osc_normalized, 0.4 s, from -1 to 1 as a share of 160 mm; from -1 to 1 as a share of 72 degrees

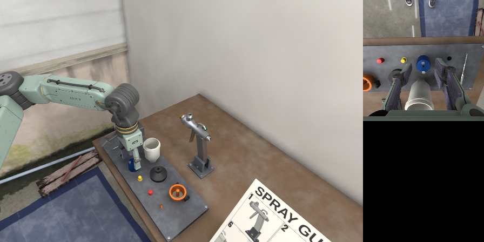R 613 63 890, 0 0 -100, -6 100 0, 54. Base. Camera 479 -380 1466, 45 60 -67, 83 -56 5

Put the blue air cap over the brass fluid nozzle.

[0.000, 0.000, -0.112, 0.000, 0.000, 0.000, 0.10, 0.000, 0.000, 0.000]
